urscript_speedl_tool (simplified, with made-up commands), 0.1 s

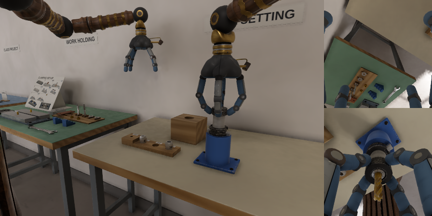R 192 142 628, 0 100 0, -37 0 -93, 43, tips 0 -31 178, 32 0 178, 1 32 178, -30 1 177. L -115 7 1112, 0 100 0, 72 0 -70, 195, tips 0 110 179, 110 0 179, 0 -110 179, -110 0 179. Camera 336, 0 21 98, 100 1 0

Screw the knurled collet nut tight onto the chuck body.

right: speedl(in_tool([0.000, 0.000, 0.000, -0.02, 0.00, 1.70]), a=5)
right: rq_move(218)
right: set_thumb([0.000, 0.000, 0.000])
right: set_index([0.000, 0.000, 0.000])
right: set_middle([0.000, 0.000, 0.000])
right: set_ring([0.000, 0.000, 0.000])
left: speedl(in_tool([0.000, 0.000, 0.000, 0.00, 0.00, 0.00]), a=5)
left: rq_move(0)
left: set_thumb([0.000, 0.000, 0.000])
left: set_index([0.000, 0.000, 0.000])
left: set_middle([0.000, 0.000, 0.000])
left: set_ring([0.000, 0.000, 0.000])
